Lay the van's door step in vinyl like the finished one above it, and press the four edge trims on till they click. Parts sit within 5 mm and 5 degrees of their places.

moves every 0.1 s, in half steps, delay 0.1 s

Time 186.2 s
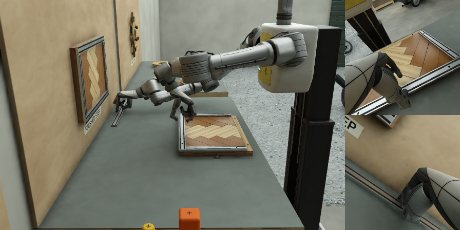C519 R425642688450587499413450499000t523548587i518552635m506547580r489544571e555610717 L510626596486596477401487505020t516474622i517424624m507453580r489457571e521554535

R538498497e521510519
R530498499i500502501e516506512
R518496498i499503501e506502504
R508496498i500497499e498500498
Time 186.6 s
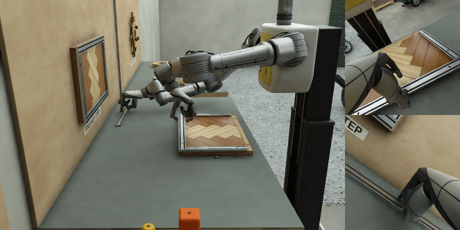C519 R430642688450587499413450499000t523548587i518556636m506547580r489544571e560611721 L510626596486596477401487504020t516474622i517424624m507453580r489457571e521554535

R500490498e492494498
R498478498i501497499e488488504
R506456498e492482516
R514442498e495478524
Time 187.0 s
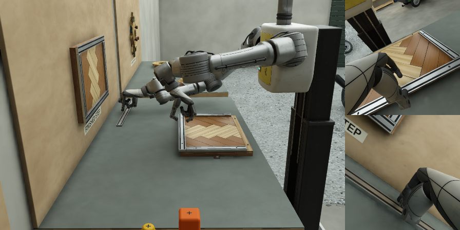C519 R430638688450587499413450499000t522548587i519550634m506547580r489544571e559610723 L510627596486596477401487505020t516474622i517424624m507453580r489457571e521555535

R518452498e499482522
R520474499e502492514
R522486497e506500510
R520486499e508500508
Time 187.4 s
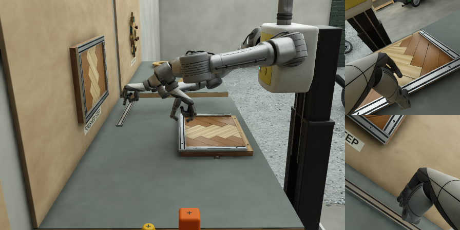C519 R434631687450587499413450499000t522548587i519550634m506547580r489544571e560608728 L510626596486596477401487505020t516474622i517424624m507453580r489457571e521555535

R514490498e504498504
R508494498e498498500
Re496500496
hold
